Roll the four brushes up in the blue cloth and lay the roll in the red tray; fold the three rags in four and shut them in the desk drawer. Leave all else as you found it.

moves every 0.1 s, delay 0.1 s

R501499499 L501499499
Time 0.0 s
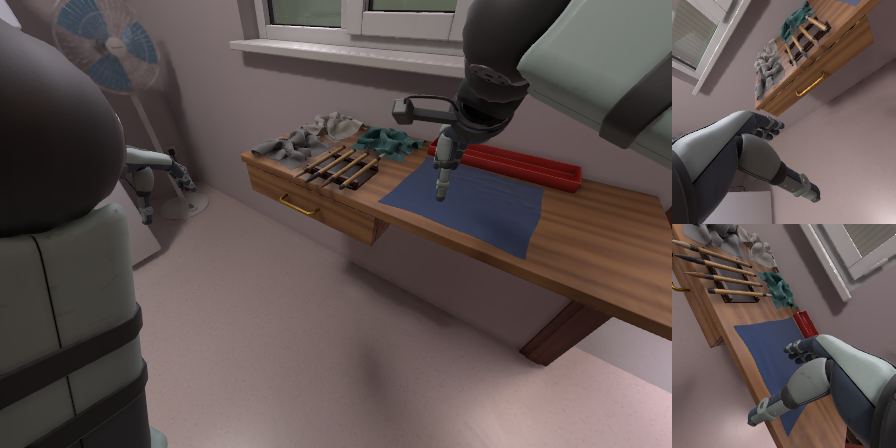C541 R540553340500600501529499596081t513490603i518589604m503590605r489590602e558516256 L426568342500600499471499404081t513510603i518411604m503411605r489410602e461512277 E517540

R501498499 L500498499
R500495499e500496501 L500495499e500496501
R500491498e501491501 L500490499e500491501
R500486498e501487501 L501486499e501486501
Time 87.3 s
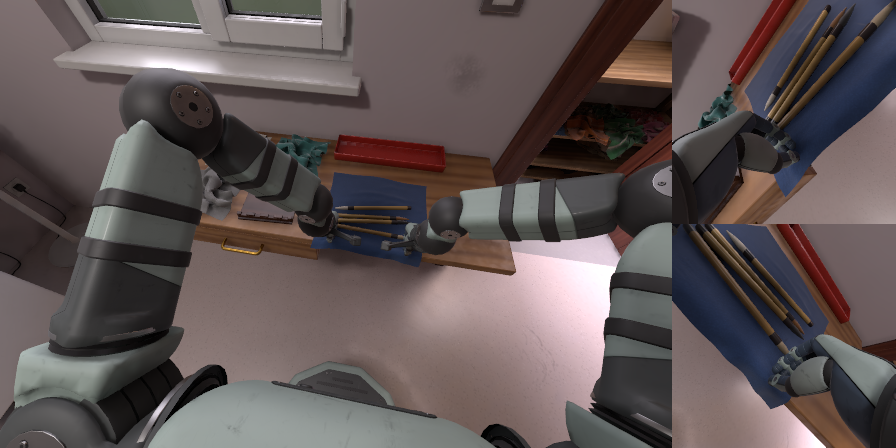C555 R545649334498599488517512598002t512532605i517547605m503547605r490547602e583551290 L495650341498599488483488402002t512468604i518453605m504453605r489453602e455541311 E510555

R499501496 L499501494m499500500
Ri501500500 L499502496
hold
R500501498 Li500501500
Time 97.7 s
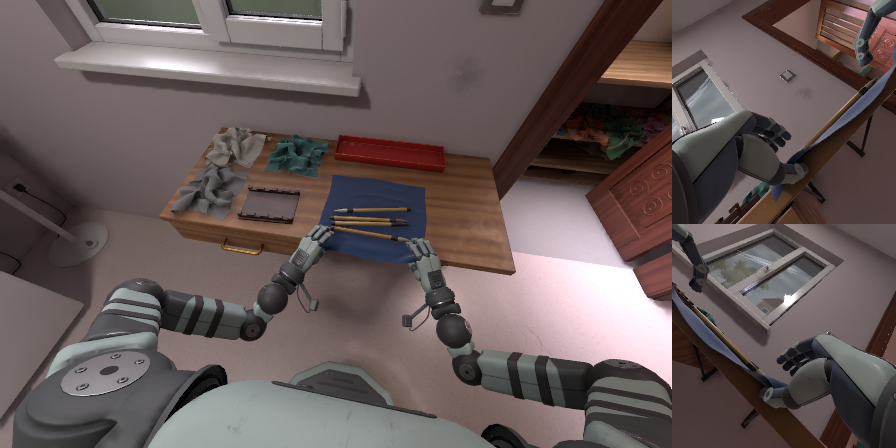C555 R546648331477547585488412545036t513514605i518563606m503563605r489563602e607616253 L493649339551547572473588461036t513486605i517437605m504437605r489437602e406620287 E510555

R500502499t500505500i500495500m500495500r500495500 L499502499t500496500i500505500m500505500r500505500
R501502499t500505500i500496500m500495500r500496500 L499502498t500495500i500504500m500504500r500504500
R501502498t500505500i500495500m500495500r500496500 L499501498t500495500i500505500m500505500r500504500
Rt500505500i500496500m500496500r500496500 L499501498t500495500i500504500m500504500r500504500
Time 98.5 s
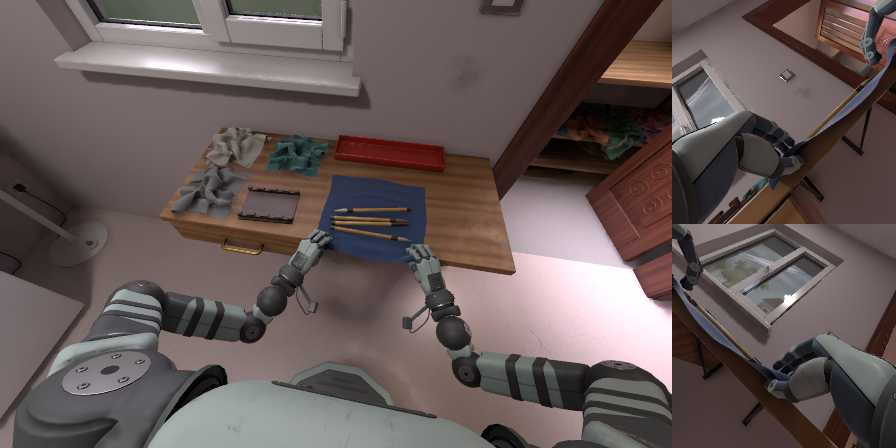C555 R547650330477547585487412545013t513526605i518551606m503551605r489551602e607617252 L492651339551547572473588461013t513475605i517449605m504450606r489448602e406621286 E510555

R500502498t500506500i500493500m500495500r500495500 L499501498t500494500i500505500m500506500r500506500
R501502499t500507499i500493499m500494499r500495500 L499502498t500494500i500506500m500506500r500506500
R501501499t500507500i500493498m500494500r500495500 Lt500494500i500506500m500506500r500506500
Rt500506499i500494498m500495500r500495500 L499501499t500494500i500506499m500506500r500506500
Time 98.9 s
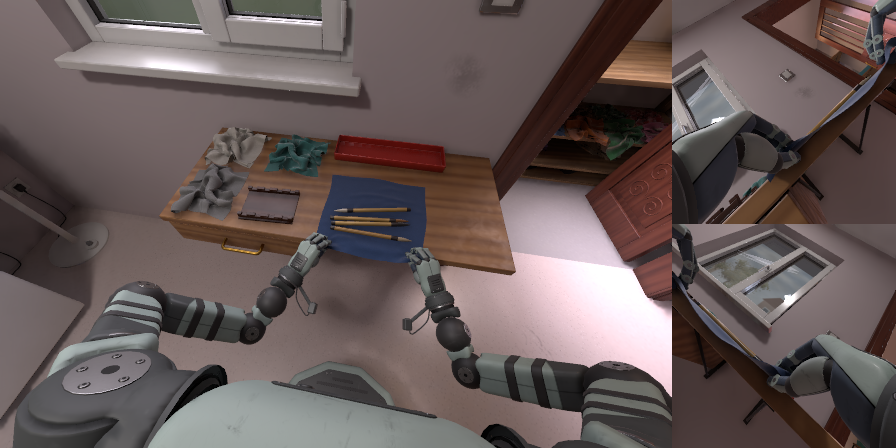C555 R547651330477547585487412545000t513532605i518543606m503545605r489545602e606617252 L492652339551547572473588462000t513468605i517455606m504456606r489456603e406621286 E510555

R500500500t499507499m500495500r500495500 Lt500493500i500506498m500506499r500505500
Rt500510498i499498499m500498499r500495500 L500502500500500500500t500492499i500506498m500502498
Rt501517494i499493497m500496497 L500502500t501485495i499509497m501507496
Rt502525490i498488495m501493496 Lt503474489i498516493m501512494r501502499
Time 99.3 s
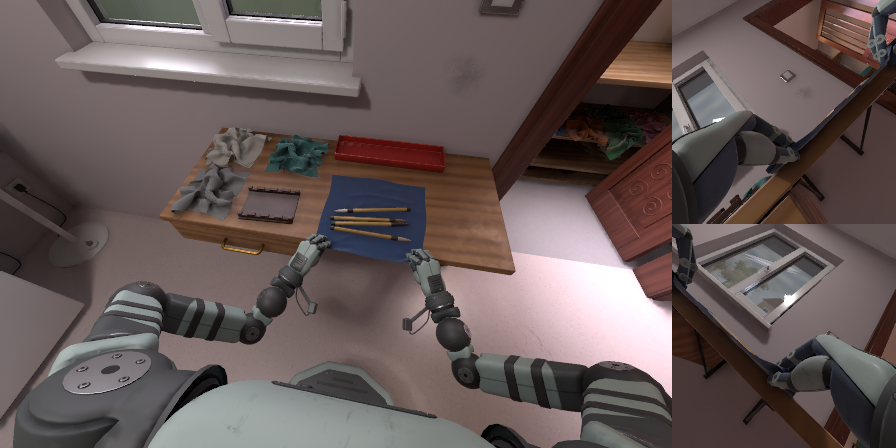C555 R547651330477547585488412545000t513532606i518542605m503542606r489540603e606617253 L492652339551546573474589462000t512466606i518457606m503457607r489460603e406621287 E510555

Rt503531484i498483492m501491495 Lt503476490i498515493m501511495
Rt504531483i498482491 Lt503475490i498515493
Rt504531484 Lt503475489m498511494
Rt504530484m501491495 Lt503474488i498517492
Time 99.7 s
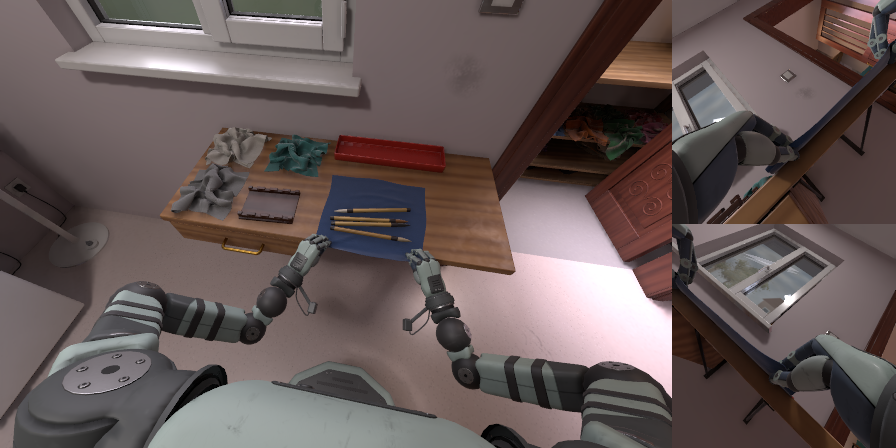C555 R547651330477547585487412545000t513536605i517542606m503542605r489539603e606617253 L492651339551546573474589462000t512465606i518457606m506457607r489460603e406621287 E510555

Lt503473488i497517492m498512494
Lt503472487i497518492
Lt503471486m499513493
Lt504471486i497520491
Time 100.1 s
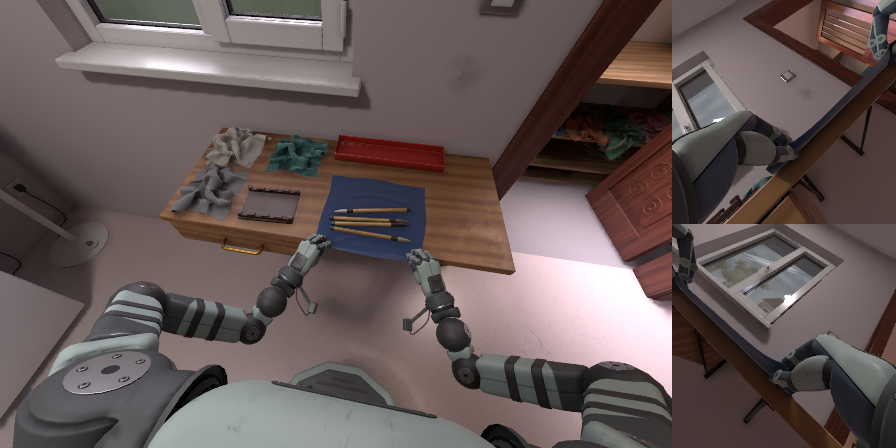C555 R547651330477547585487412545000t513536605i518542606m504542606r489539603e606617253 L492651339551546573474589462000t512464605i518457606m501458607r489460603e406621287 E510555

Lt504470485i497520490
Lt504469484
hold
Lm501513493
R499496501498500500500 L500499499498500501500
R499490502495500500500 L500495499495500503500
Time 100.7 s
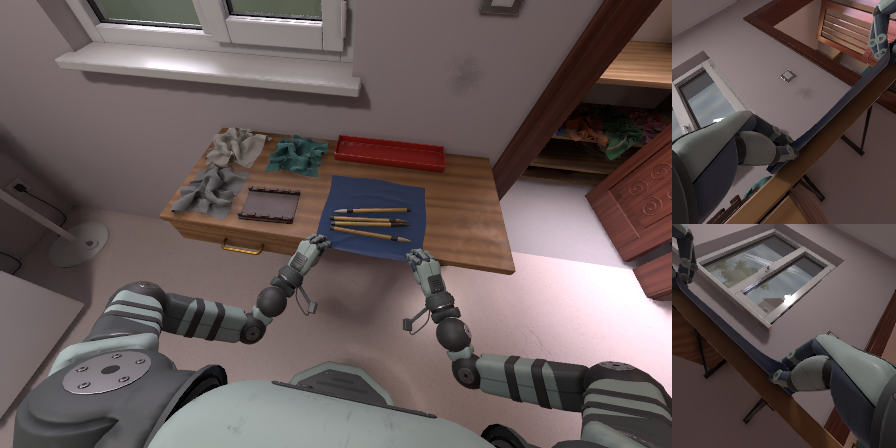C555 R547651330477547585487412545000t513536605i518542606m504542606r489539603e606617253 L491651339551546573474589462000t513463605i519457606m503458607r489460603e406621287 E510555

R499487502493500499500 L501491499493500505500
R499486502492500498500 L501488499492499505500
R499488501490501497500t502522490i498487494m500494497 L501488501492498506500
R500489503489502497500t501515494i499491496m500496498 L500490503491498506500
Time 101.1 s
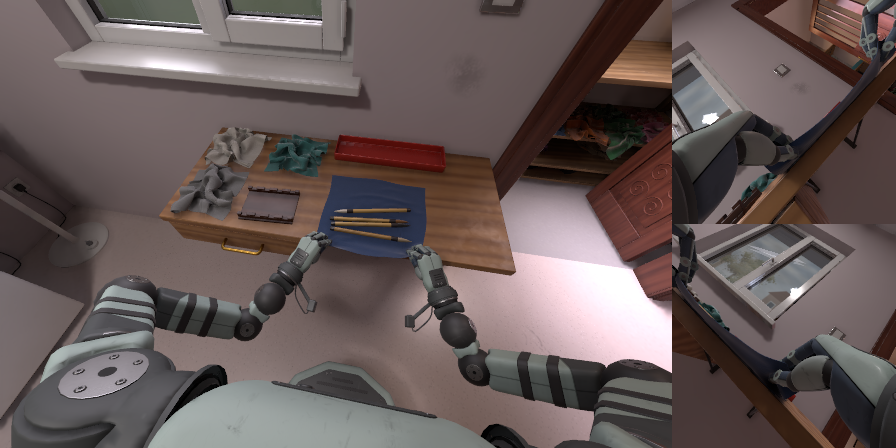C555 R547648330478554581487416552000t513536605i518543606m504542605r489538602e610612252 L492649338548554569469584456000t513463605i519457606m504458607r490462602e403617287 E510555

R500491504488502498500e509485500 L501491504489498507500
R500492505488502497500e508485501 L501491506489498507500
R500492506488502497500e507484503 L502491506490498507500
R500493506488502498500 L501493506490497506500
